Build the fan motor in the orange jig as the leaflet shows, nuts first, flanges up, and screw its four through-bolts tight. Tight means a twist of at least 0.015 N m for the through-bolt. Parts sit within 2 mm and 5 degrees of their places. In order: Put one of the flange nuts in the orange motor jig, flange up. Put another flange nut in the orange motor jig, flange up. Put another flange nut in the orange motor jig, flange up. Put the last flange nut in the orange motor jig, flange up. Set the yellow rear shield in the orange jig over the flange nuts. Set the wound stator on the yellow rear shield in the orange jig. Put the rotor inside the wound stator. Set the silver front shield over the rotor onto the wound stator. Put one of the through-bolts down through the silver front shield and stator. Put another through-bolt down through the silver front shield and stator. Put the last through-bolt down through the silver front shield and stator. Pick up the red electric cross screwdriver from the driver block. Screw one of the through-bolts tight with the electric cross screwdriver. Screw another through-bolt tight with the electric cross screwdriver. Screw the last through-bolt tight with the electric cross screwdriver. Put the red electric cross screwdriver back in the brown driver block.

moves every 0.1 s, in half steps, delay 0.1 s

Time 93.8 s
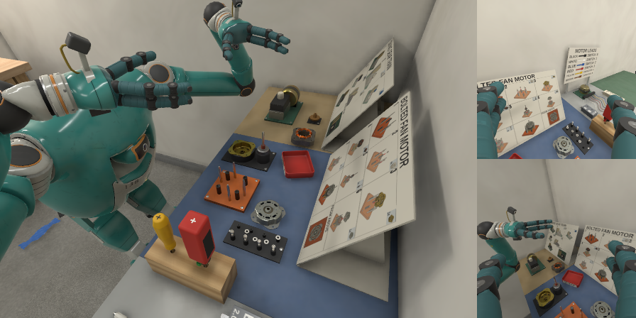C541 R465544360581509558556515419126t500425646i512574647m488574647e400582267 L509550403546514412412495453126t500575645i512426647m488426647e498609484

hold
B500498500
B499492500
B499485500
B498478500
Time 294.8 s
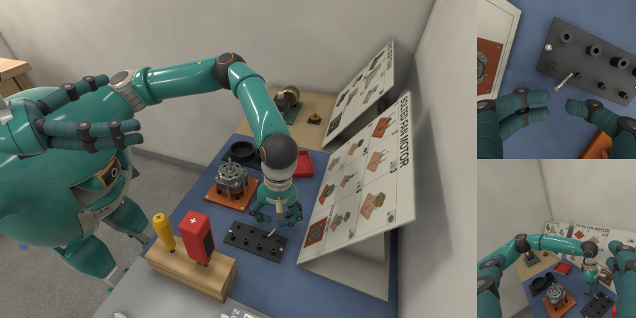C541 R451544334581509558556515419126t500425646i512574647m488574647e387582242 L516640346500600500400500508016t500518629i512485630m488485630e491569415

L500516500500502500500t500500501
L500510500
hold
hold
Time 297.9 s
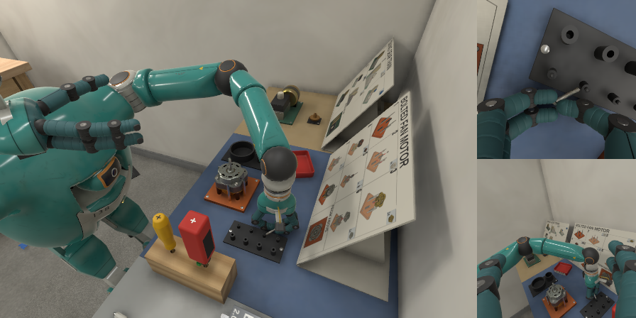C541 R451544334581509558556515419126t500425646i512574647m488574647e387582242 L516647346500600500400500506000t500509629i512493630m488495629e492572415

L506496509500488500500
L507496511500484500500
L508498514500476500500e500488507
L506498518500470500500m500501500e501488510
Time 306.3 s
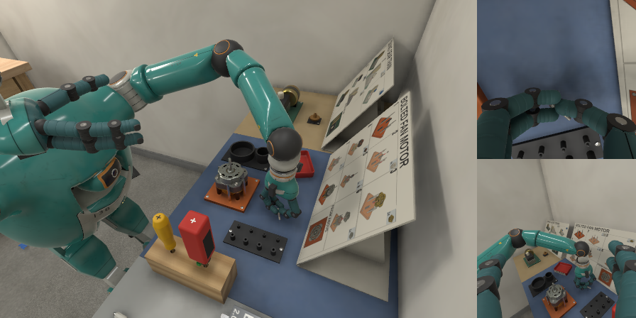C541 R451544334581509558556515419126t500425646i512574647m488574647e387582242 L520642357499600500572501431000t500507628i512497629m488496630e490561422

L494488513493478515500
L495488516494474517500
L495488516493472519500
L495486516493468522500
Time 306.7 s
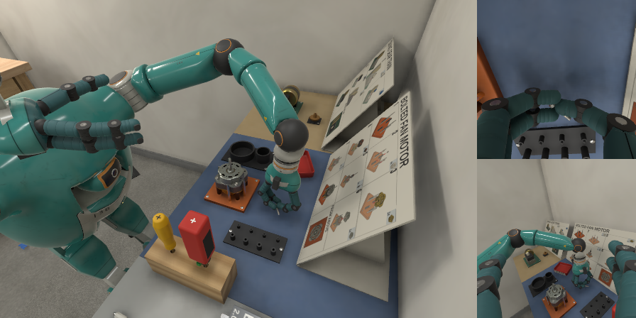C541 R451544334581509558556515419126t500425646i512574647m488574647e387582242 L519640360487599493583507445000t500507628i512497629m488496630e491562427

L491484518494466525500e500502526
L492484521495464527500e501500522
L492482524497462531500e502508523
L492482524499462532500
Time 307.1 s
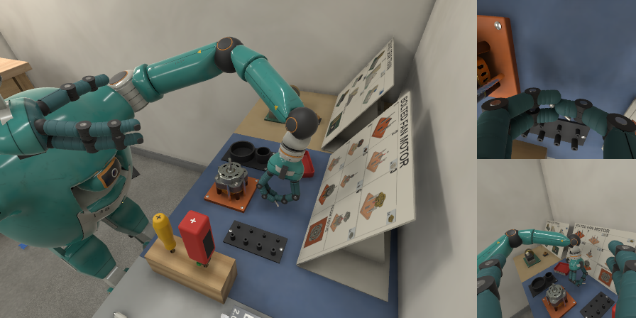C541 R451544334581509558556515419126t500425646i512574647m488574647e387582242 L517636364471594484592523469000t500507628i512497629m488496630e491563432

L492482524501462536500
L491484525503460537500
L492484528505460538500
L493486531507460542500
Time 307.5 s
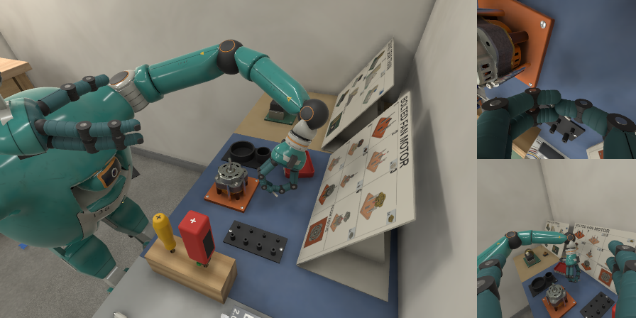C541 R451544334581509558556515419126t500425646i512574647m488574647e387582242 L514633369455586475589545493000t500507629i512497629m488496630e491566435

L494486529509462543500
L494486529512464545500
L491484530514466546500
L489486529514470546500
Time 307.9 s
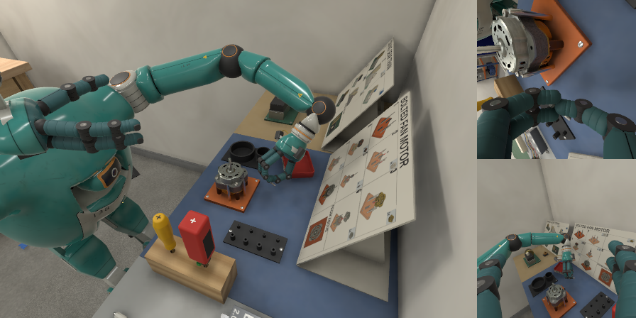C541 R451544334581509558556515419126t500425646i512574647m488574647e387582242 L512629376436568464564573523000t500507629i512497629m488496630e492571440

L488484530516472546500
L488484528516474546500
L486482527518478547500e497512508
L482482524519480545500
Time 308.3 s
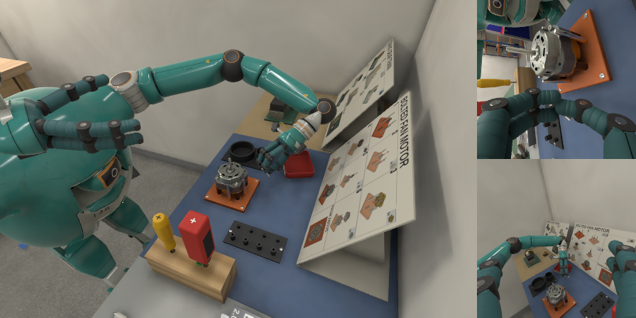C541 R451544334581509558556515419126t500425646i512574647m488574647e387582242 L509625382423548458530585543000t500507629i512497629m488496630e492575442

L481480519519484542500
L481480519518486539500
L481482516516488538500
L478486512516490536500
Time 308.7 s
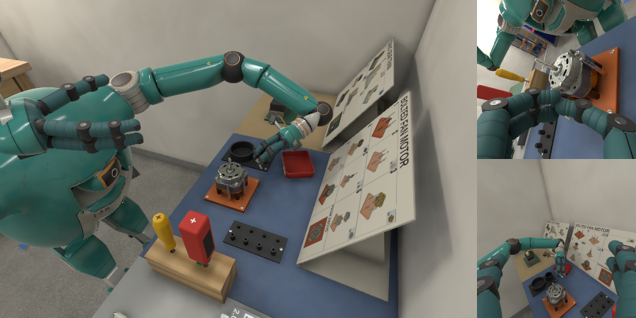C541 R451544334581509558556515419126t500425646i512574647m488574647e387582242 L505620386417530454499583556000t500507629i512497629m488496630e492577445

L479492508515494533500
L479496503513496529500
L481502500512496526500
L484506499510496522500
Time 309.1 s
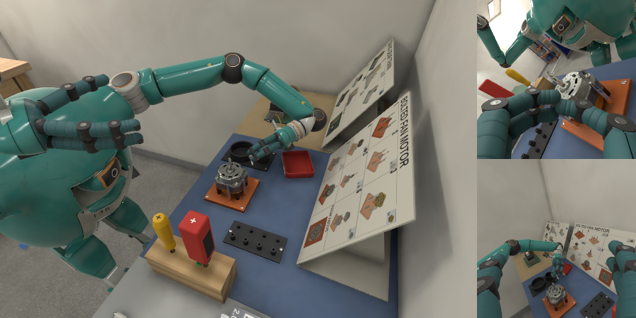C541 R451544334581509558556515419126t500425646i512574647m488574647e387582242 L501618387414517452480576562000t500507629i512497629m488496630e491578447

L484508495506498513500
L487506494
L492504497
hold
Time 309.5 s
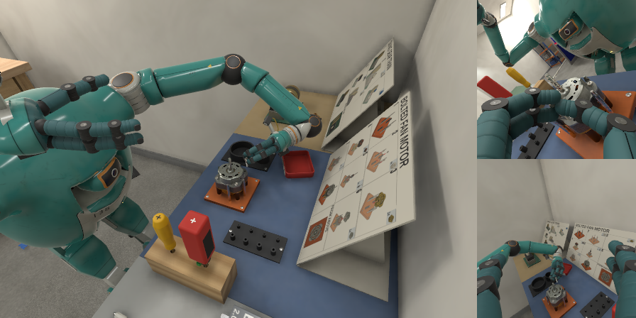C541 R451544334581509558556515419126t500425646i512574647m488574647e387582242 L498620386413512452474571565000t500507629i512497629m488496630e491579448

hold
hold
L498506499497500505500
L495512497495500508500
L495516497497500508500
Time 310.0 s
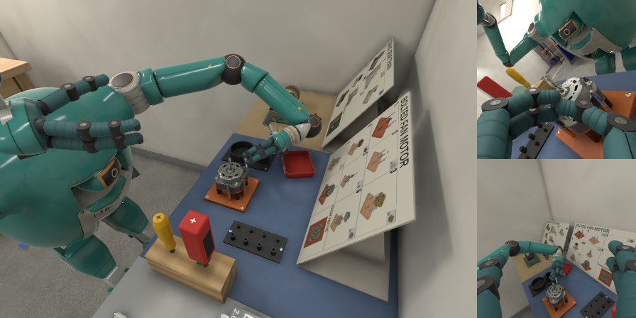C541 R451544334581509558556515419126t500425646i512574647m488574647e387582242 L497620386413510452473572564000t500507629i512497629m488496630e491580448

L497512498
hold
hold
hold
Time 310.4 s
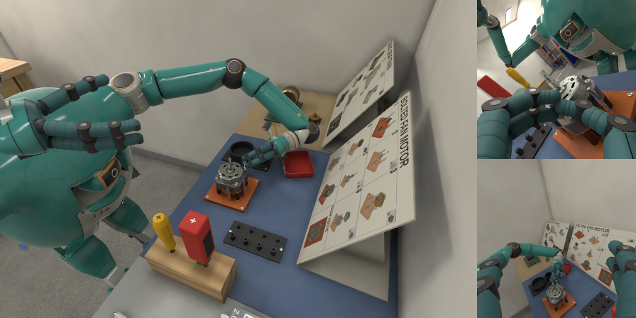C541 R451544334581509558556515419126t500425646i512574647m488574647e387582242 L497623385413507452470571564000t500507629i512497629m488496630e492583447

L498500499
L499502497
L499502497
L498502499
L498502499
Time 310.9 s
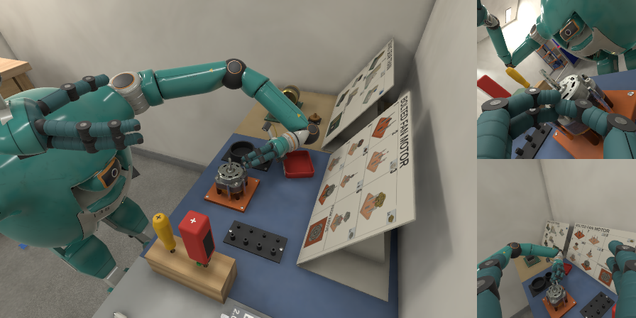C541 R451544334581509558556515419126t500425646i512574647m488574647e387582242 L496623385413507452470571564000t500507629i512497629m488496630e492583447

hold
L500504500
L500504500
L500504500
